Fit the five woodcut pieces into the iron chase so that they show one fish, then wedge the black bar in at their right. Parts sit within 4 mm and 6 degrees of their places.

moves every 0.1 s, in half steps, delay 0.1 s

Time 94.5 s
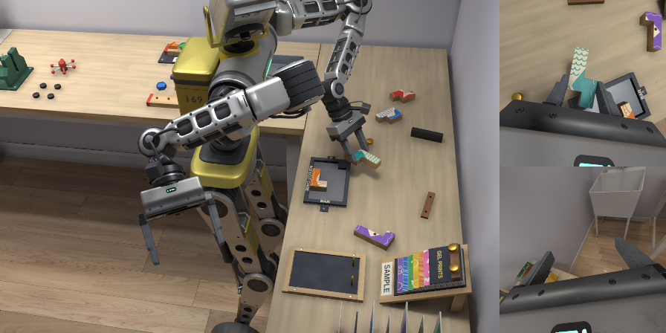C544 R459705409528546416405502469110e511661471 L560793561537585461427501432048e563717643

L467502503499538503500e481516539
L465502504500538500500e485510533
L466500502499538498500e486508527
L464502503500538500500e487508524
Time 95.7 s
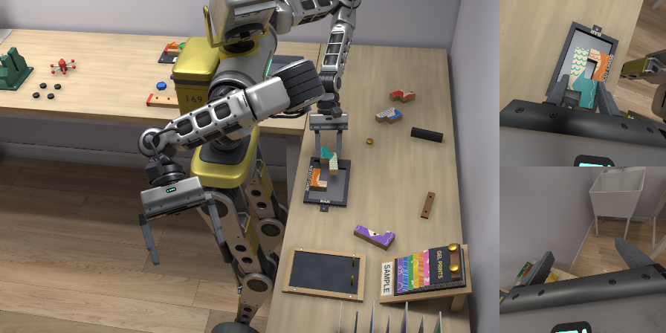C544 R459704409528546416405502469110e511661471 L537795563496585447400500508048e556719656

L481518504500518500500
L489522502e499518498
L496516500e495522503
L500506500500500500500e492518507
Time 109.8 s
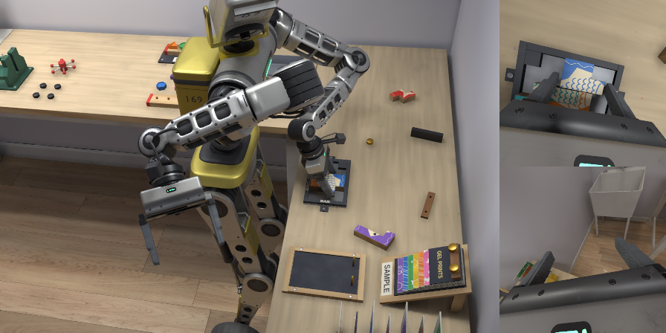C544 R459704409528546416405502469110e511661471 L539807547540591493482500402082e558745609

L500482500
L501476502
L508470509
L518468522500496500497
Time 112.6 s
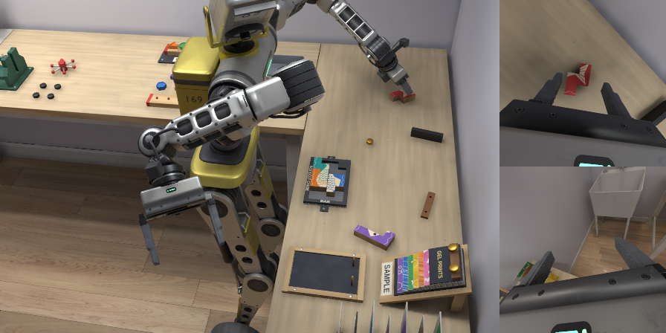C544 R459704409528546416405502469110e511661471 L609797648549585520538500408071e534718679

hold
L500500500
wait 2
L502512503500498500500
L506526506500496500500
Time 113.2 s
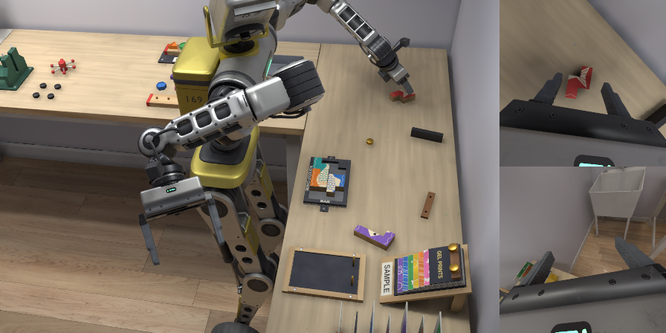C544 R459704409528546416405502469110e511661471 L610798649549585520539500408071e534718679

L507530508
L505524504500498500500
L500522504
L500522500
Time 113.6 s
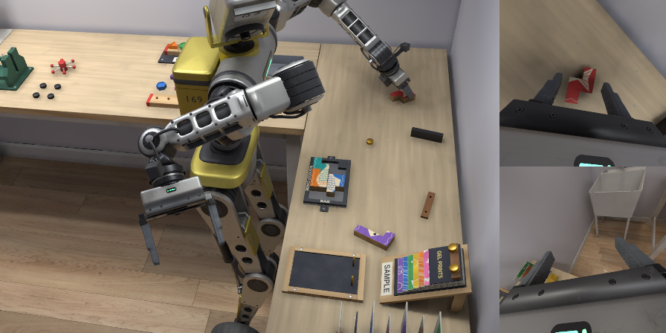C544 R459704409528546416405502469110e511661471 L611803651548585522541500409071e536720678

L500520500
L500518500e509502492
L500512500
hold
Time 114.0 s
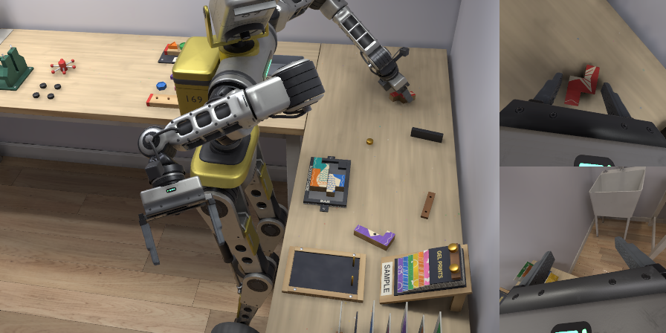C544 R459704409528546416405502469110e511661471 L611808651548585522541500409071e537721677

hold
hold
L498500501500500500460
L498500501500500500460
L500500500500500500460
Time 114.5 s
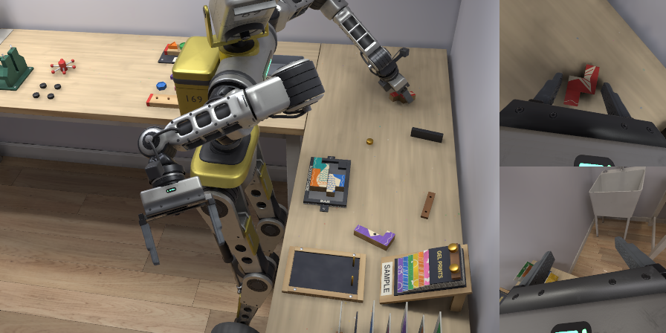C544 R459705409528546416405502469110e511661471 L611808651549585522541500409069e538721676

L500500500500500500490
L500500500500500500490
L500500500500500500490
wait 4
L500480500
L499460498500506500500
L497456490500516500500
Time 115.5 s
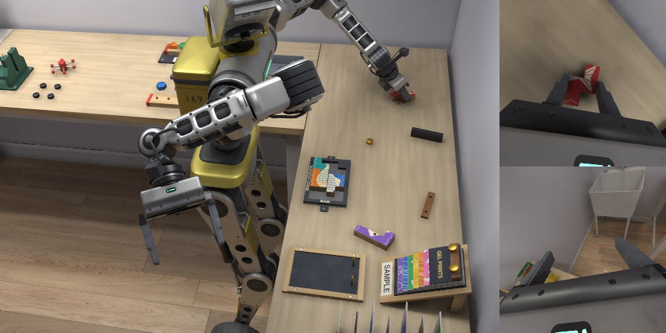C544 R459704409528546416405502469110e511661471 L611807651548585522541500409048e537720677

L490462480500528500500
L484470473500536500500
L479474466500538500500
L476482463500538500500
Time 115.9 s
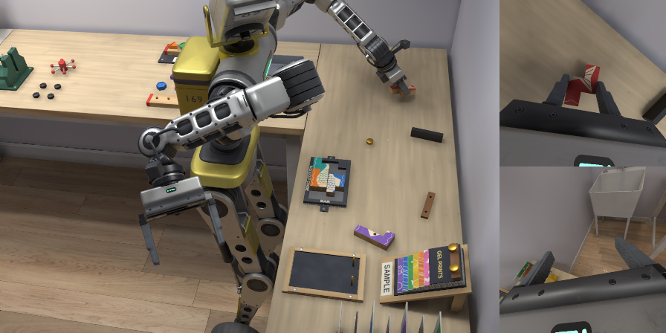C544 R459704409528546416405502469110e511661471 L609798647552585513523500403048e532717681

L476486461500538500500
L476490463500540500500
L476492463498540501500
L474496464498538501500
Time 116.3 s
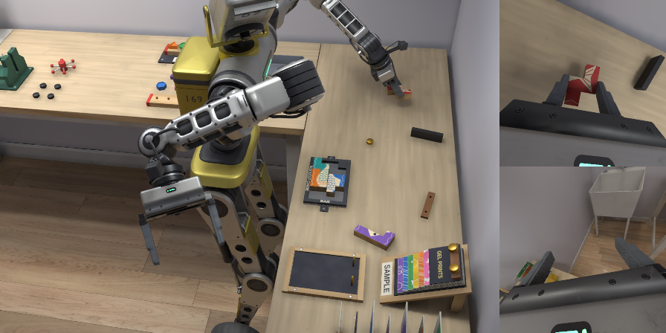C544 R459704409528546416405502469110e511661471 L604795639553585498495501400048e527716684

L475496462500538500500
L476496463500540500500
L474496464500540500500
L475498466500540500500
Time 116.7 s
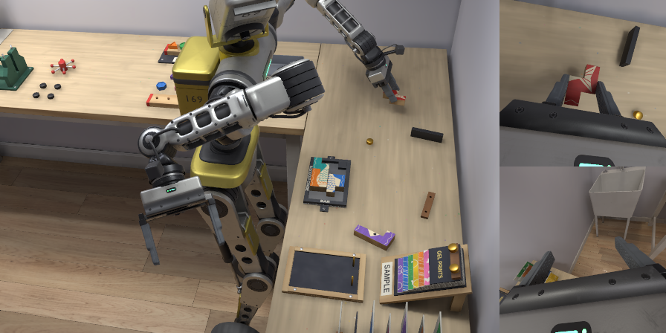C544 R459704409528546416405502469110e511661471 L599794631550585482466500406048e524715685

L475500466500538500500
L475500466500538500500
L475500466500540500500
L474500469500540500500e508494498
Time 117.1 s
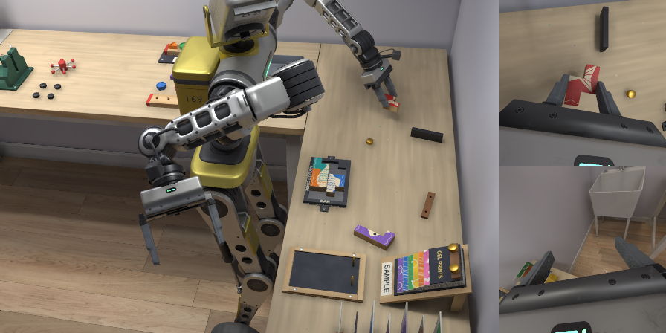C544 R459704409528546416405502469110e511661471 L593794623543585469441500419048e524715686

L474500469500540500500
L474498469500540500500
L473500467500540500500
L474500469500540500500
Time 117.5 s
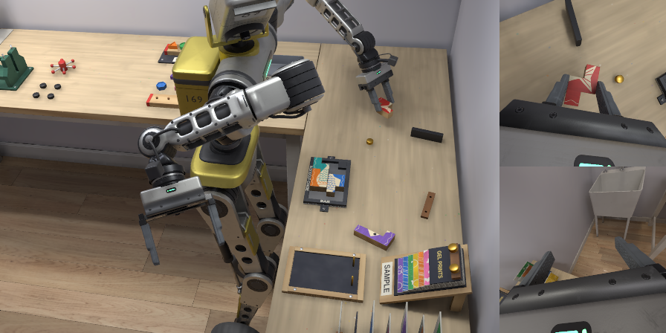C544 R459705409528546416405502469110e511661471 L588793617532585458420500440048e525714685

L474500469500540500500
L474500472500540500500
L474500472500540500500
L474500472500540500500
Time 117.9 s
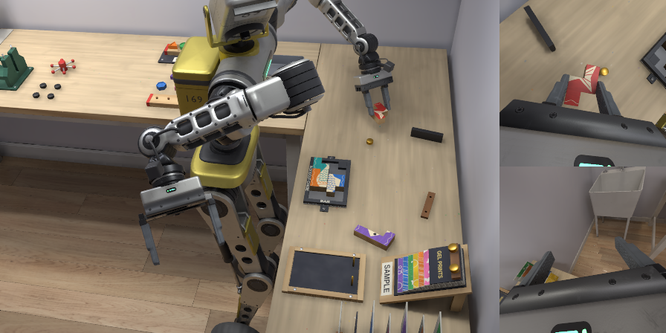C544 R459704409528546416405502469110e511661471 L583793610518585450406500465048e528714683

L474500472500538500500
L474500472500538500500
L475500473500540500500
L475500473500540500500e528500481
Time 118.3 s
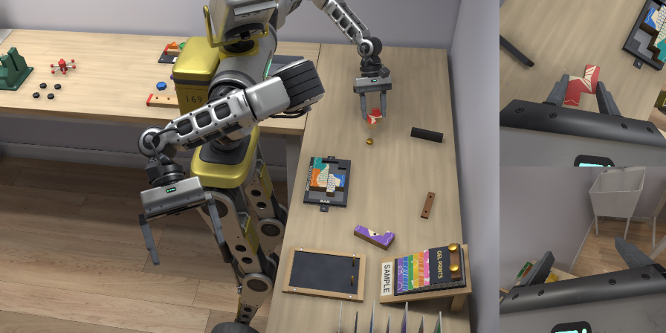C544 R459704409528546416405502469110e511661471 L578793604505585447401500490048e532715681

L474500472500538500500e528496481
L475500473500538500500
L473500474500540500500
L473500474500540500500
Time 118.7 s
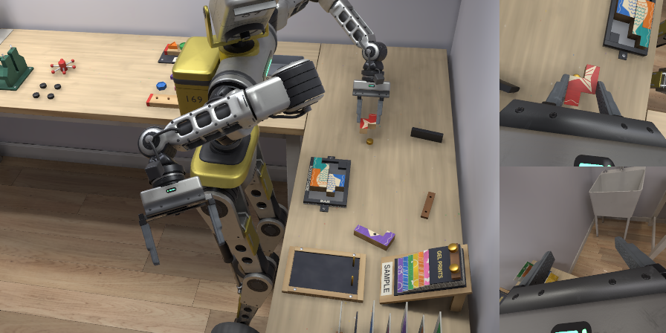C544 R459705409528546416405502469110e511661471 L571794598488585448403500523048e538715677

L473500474500538500500
L475500473500538500500
L476500475500538500500
L474500476500540500500
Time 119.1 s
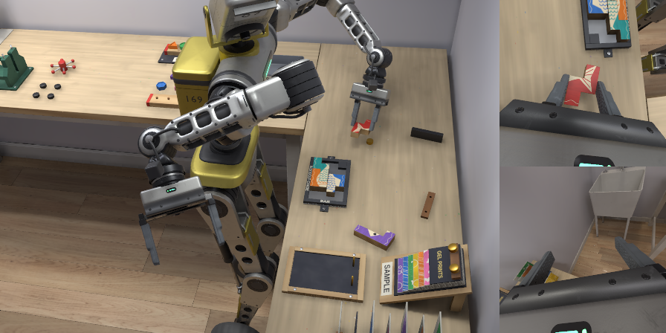C544 R459704409528546416405502469110e511661471 L566794592474585454413500550048e544717672

L473500474500540500500
L473500474500538500500
L476500475500538500500
L476500475500538500500e531498458
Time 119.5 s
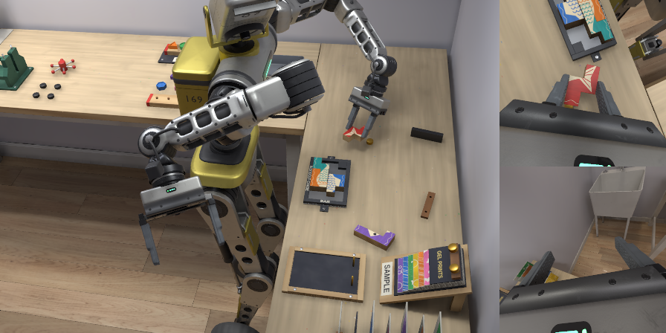C544 R459704409528546416405502469110e511661471 L560794586461585464431500573048e550718665

L475500473500538500500
L473500474500538500500
L475500473500540500500
L475502473500540500500
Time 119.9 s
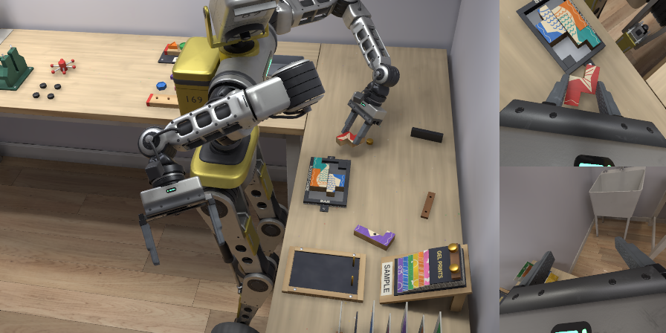C544 R459705409528546416405502469110e511661471 L555794581453585476455500589048e556718656

L474502472500538500500
L472502473500538500500
L474504472500538500500
L473506470500538500500
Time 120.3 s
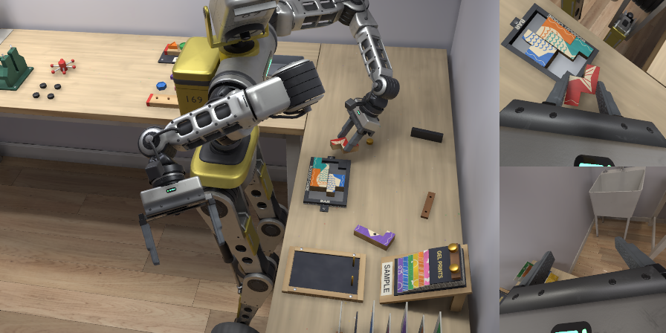C544 R459704409528546416405502469110e511661471 L550794576448585489479500598048e562720645

L473506470500538500500
L476510472500534500500
L481514476500528500500
L487520487500518500500
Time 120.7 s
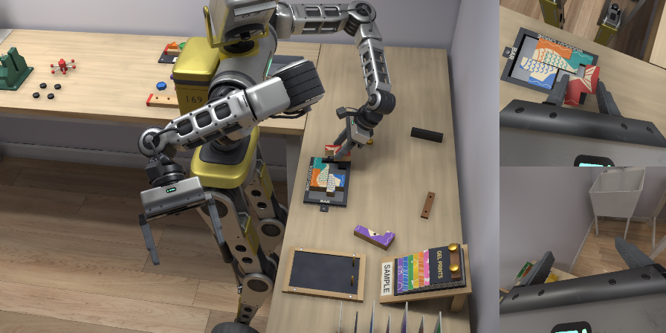C544 R459704409528546416405502469110e511661471 L544796569447585505510500599048e565722632

L494522494500508500500e501508478
L497516499500502500500
L500506500
hold
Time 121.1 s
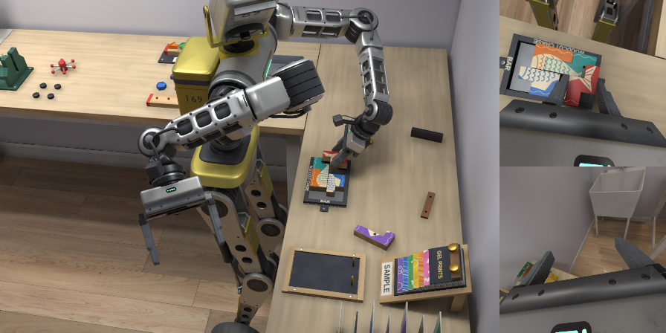C544 R459704409528546416405502469110e511661471 L542800567448585510519500598048e565724627

hold
L499500498
L498500497499500498500
L498502497
L499506498
L500510500
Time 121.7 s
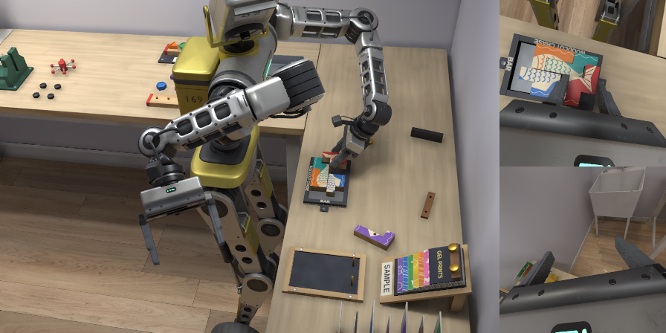C544 R459704409528546416405502469110e511661471 L542800566448585510519500598048e565724627

L500510500
L500508500
L497508499
L497510499
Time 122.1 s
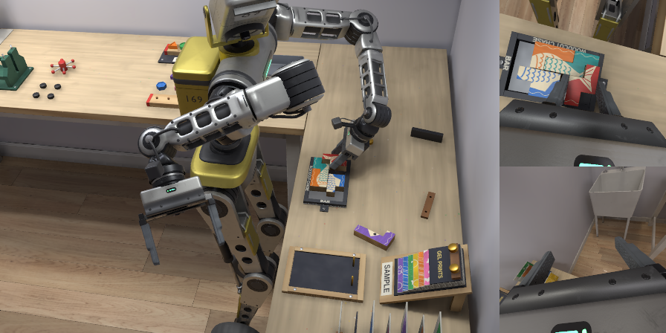C544 R459704409528546416405502469110e511661471 L542802566448585510519500598048e565725626

L499510498
L500510500
L500510500
L500510500
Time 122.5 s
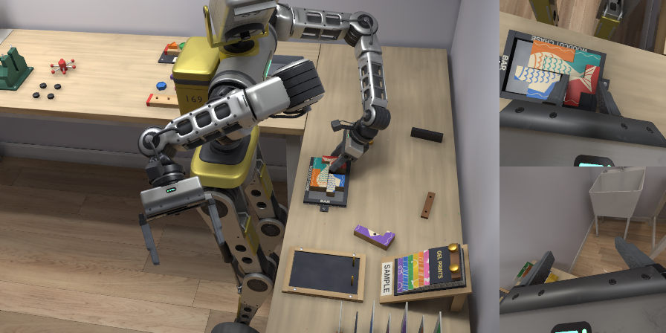C544 R459704409528546416405502469110e511661471 L541804566448585510519500598048e565726626

L500508500
L500508500
L500508500
L500506500
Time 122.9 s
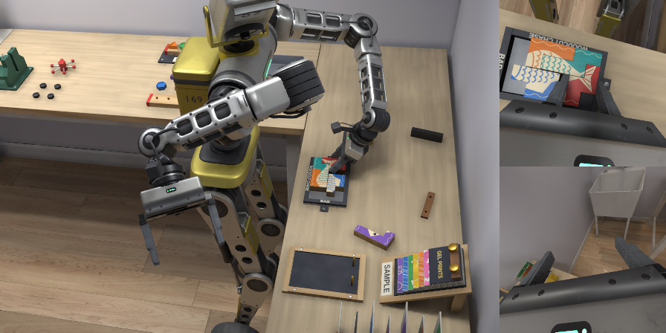C544 R459704409528546416405502469110e511661471 L541806566448585510519500598048e565727625

hold
hold
L500502500500500500510
L501500502500500500509
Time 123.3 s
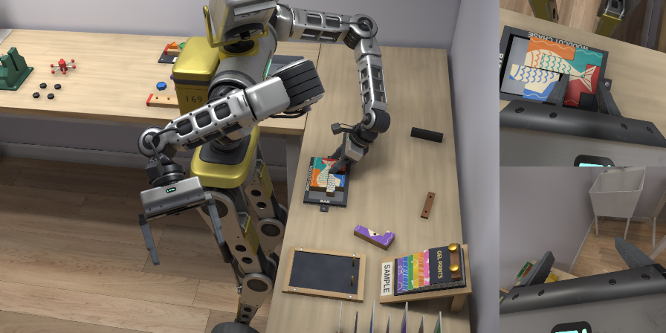C544 R459704409528546416405502469110e511661471 L541807566448585510519500598048e565728625

hold
hold
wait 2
L500496500
L500490500
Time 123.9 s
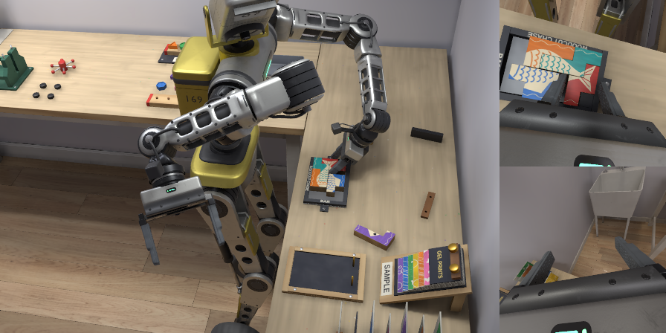C544 R459704409528546416405502469110e511661471 L541807566448585510519500598057e565728625

L500482500
L501476497500500500504
L503470489500496500500
L505468478499490503510
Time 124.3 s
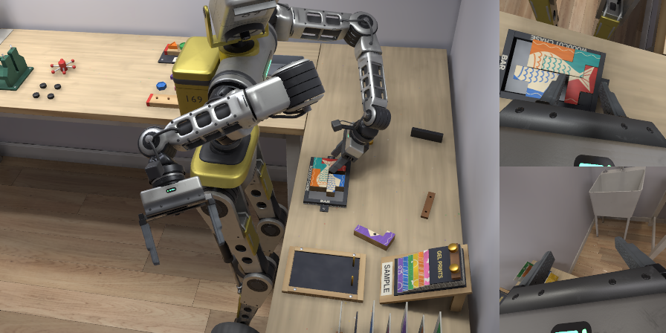C544 R459704409528546416405502469110e511661471 L541803566448585510519500598061e565726626

L511472456499480503500
L515480435500472504511
L518486424501468506500
L518492421501464506510e499508456
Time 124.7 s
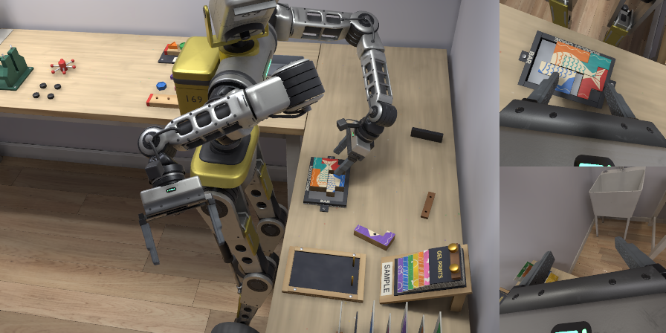C544 R459704409528546416405502469110e511661471 L544797557446584502505501600082e566725623

L520494420499462505500e499506459
L521496422499462505510
L520498425499464505500
L520500425497464507508
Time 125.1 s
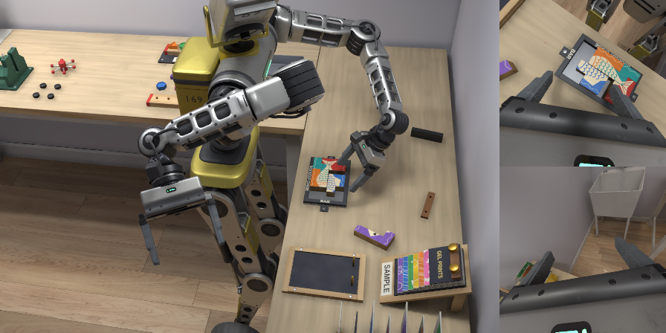C544 R459704409528546416405502469110e511661471 L548796540443581488478500598102e565727614

L520500425496462505500
L520498425498462504500
L520498425498464504500
L522500424496464505500
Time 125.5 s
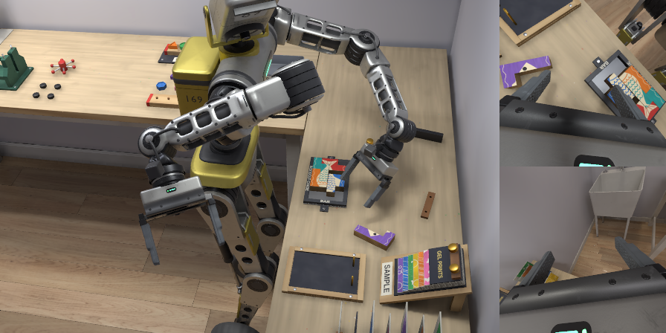C544 R459704409528546416405502469110e511661471 L553796524445579471453500588110e564730606

L525502422496462505500
L524502420496464505500
L522502424495468503500
L521504434497472502500
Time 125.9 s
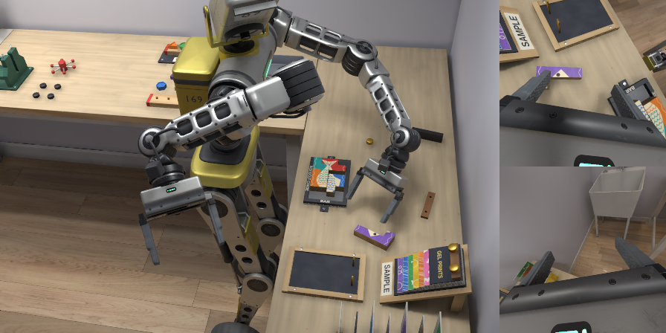C544 R459704409528546416405502469110e511661471 L558796508452576455431499572110e561733597

L516508453498480501500
L510508471497488499500
L505504485497494499500
L501502495
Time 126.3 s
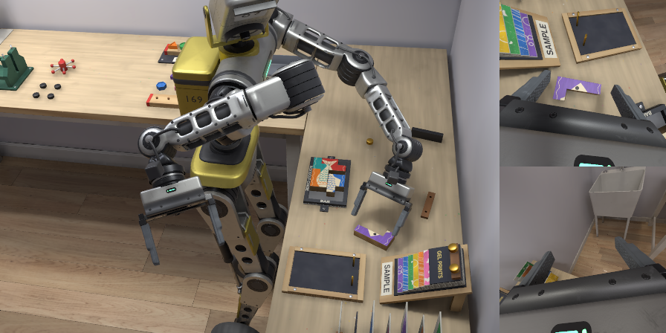C544 R459705409528546416405502469110e511661471 L561797498458574448421499562110e557735590

L501500497
hold
hold
hold
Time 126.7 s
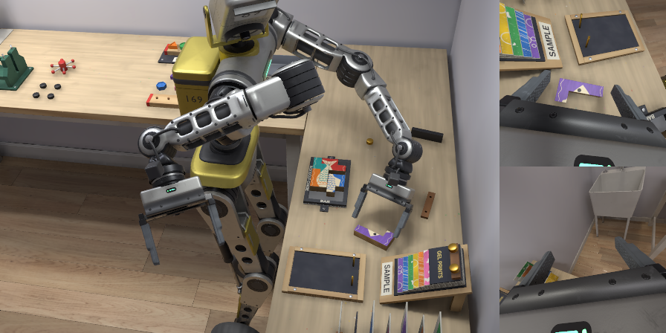C544 R459704409528546416405502469110e511661471 L562797496459574446420500560110e557735589

L498514501
L496526500
L495528499
L496524498
L497522499
